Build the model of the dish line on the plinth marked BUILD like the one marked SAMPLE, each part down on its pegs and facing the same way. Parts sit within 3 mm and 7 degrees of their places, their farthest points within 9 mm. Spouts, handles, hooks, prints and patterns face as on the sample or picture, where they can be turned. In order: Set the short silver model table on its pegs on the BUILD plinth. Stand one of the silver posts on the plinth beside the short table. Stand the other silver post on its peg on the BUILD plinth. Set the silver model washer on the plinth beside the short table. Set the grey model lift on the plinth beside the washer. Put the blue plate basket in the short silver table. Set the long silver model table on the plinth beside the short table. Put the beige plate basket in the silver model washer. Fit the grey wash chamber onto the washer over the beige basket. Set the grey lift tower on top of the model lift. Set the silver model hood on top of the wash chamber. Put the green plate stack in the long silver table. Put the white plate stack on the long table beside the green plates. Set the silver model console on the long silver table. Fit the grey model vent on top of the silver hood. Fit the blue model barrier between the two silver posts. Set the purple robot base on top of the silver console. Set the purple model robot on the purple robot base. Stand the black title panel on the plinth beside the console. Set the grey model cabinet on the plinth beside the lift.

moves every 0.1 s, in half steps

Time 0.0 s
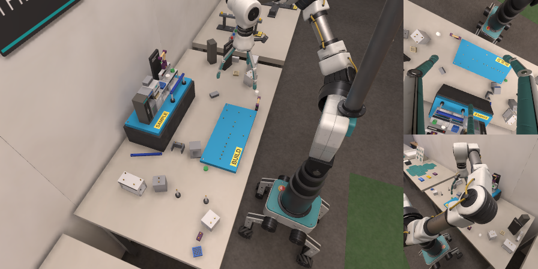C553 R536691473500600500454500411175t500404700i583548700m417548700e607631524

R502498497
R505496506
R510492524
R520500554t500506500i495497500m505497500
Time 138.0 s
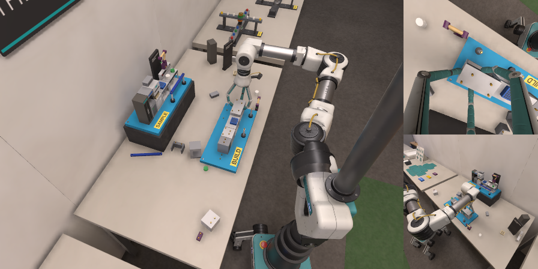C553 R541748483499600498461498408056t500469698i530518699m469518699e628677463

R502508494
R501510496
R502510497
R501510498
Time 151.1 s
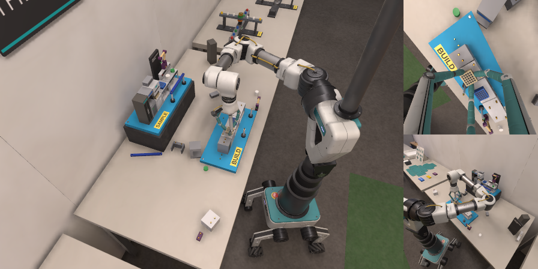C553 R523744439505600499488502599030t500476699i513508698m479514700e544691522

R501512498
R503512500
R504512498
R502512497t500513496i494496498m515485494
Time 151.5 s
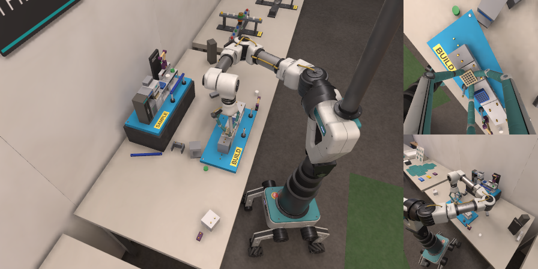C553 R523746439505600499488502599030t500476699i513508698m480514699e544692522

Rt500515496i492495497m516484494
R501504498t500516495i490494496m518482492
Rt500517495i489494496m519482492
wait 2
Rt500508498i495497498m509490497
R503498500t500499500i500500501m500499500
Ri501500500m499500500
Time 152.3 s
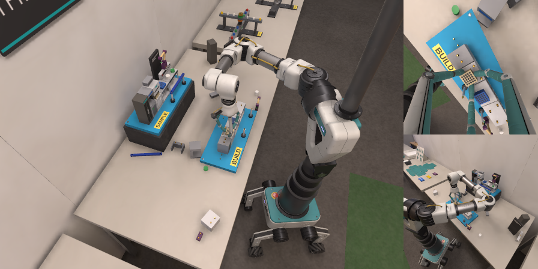C553 R523747439505600499488502599033t500474699i514508698m479515699e544692522

R501496498t500499500i501501500m499501500
R500482497t500499500i501501500m498501500
R492462497t500498500i502502500m498501500
R466444496502502501500t500491500i512507501m493503500
R433438494502506501500t500493500i513507501m494501500e478454482
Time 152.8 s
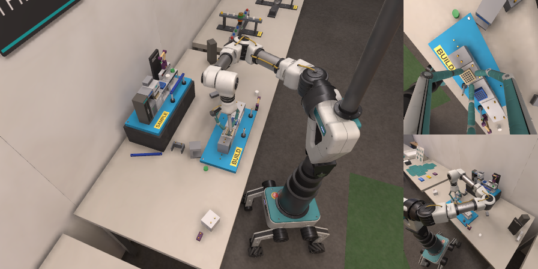C553 R521742439505600499488501599041t500470699i518511699m475517699e543690521

R398458491503516507500t500497501i510506501e473452473
R372486489505528511500
R362514490506536516500t500501500i502501500
R359532490506540516500t500503500i498499500m502498500
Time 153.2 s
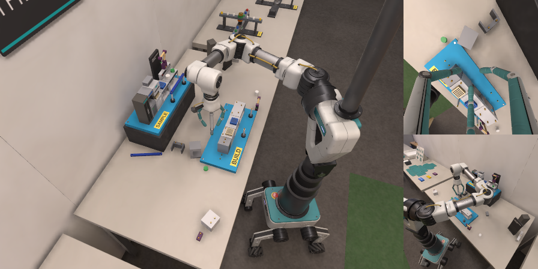C553 R499738438500600501503499600053t500467700i528516699m471517700e536684515

R361544491504540518500t500506500i496497500m504497500
R365550492503538520500m504497500
R375552492502532518500t500505500i496498500m504498500
R391552493501524516500
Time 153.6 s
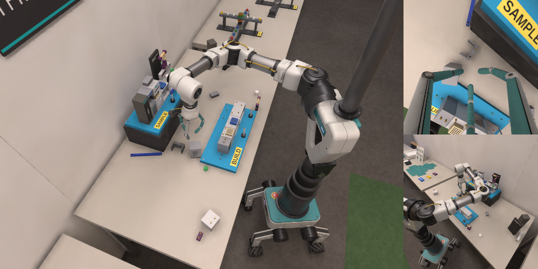C553 R474746437491600504526498597042t500473700i524513699m476514699e530687506

R421548493500514510500t500507498i492495498m508495498
R452540495t500502500i498499500m502499500
R478524496t500499500i501500500
Ri503502501
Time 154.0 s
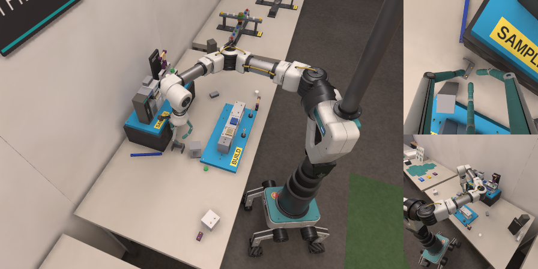C553 R463754436488599505532499595032t500478699i519511699m480511699e527690502

R501500498
hold
hold
R502510497502502501500
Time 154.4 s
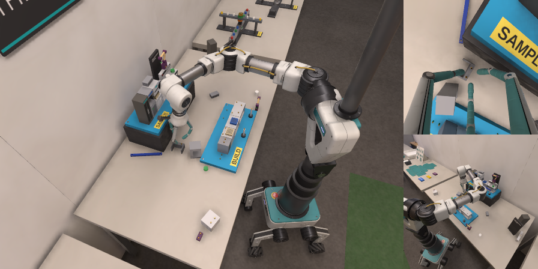C553 R462754436487599505532499595037t500475699i521512699m479512699e527690502

R502526497
R502542497
R501546498
R503542500499500502500
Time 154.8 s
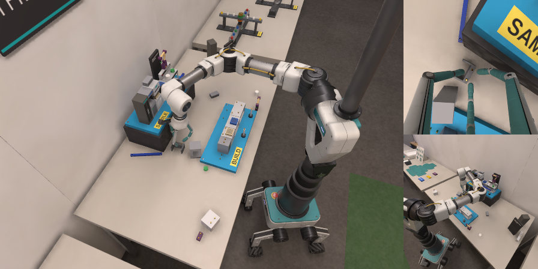C553 R462761436487599506533499595037t500475699i521512699m479512699e527693502

R503530500
R503516500
hold
R502500497
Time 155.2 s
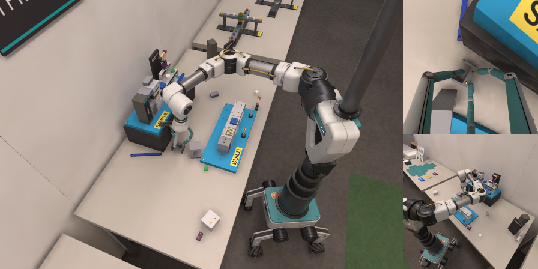C553 R462765436487599505533499595037t500475699i521512699m479512699e527695502

Rt500502500i498499500m502499500
Rt500508500i493496500m507496500
Rt500511500i490494500m510494500
Rt500511500i490494500m510494500
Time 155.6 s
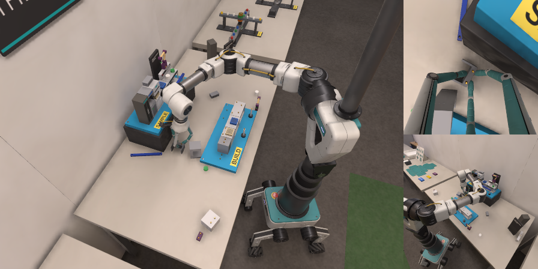C553 R462765436487599505533499595020t500484700i514508700m486508700e527695502

Rt500504499i495497498m505497498
Rt500510495i489492494m512492494
Rt500517492i481487490m519487490
Rt500518493i483487492m517487492
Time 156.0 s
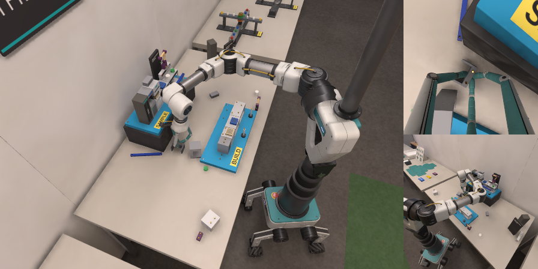C553 R462765436487599505533499595009t500485698i506507696m495507696e527695502

Rt500518494i485488493m515487493
hold
Rt500518494i487487494m513487493
hold
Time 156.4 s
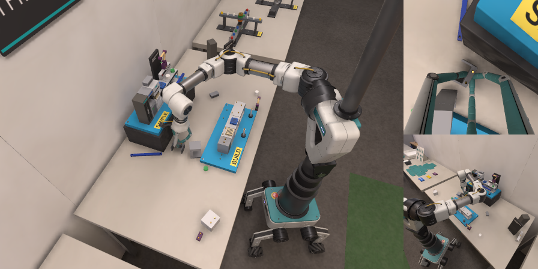C553 R462765436487599505533499595008t500485698i505507696m495507697e527695502

hold
R504478498
R504458498
R506434499
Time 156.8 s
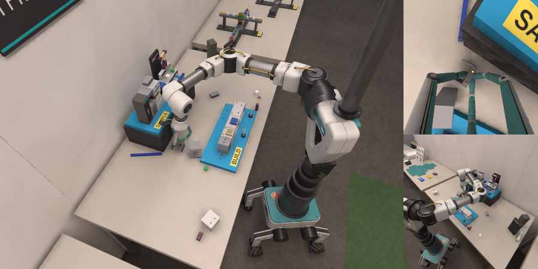C553 R463761436487599505533499595008t500485698i505507697m495507697e527694502

R510422500i488486493m512486493
R516414499
R524416500e504460508
R532420501
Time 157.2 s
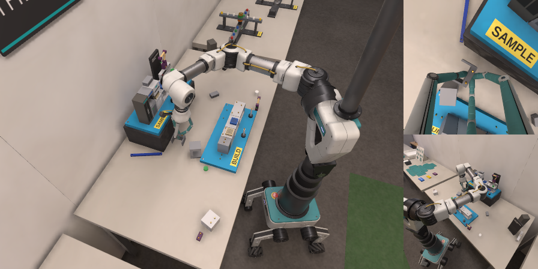C553 R465747436486599505533500595008t500485698i505506697m495506697e527688503

R540422502501494498500
R555428505501474498500i489485493m511485493
R569434507500452497500
R580448508500430497500
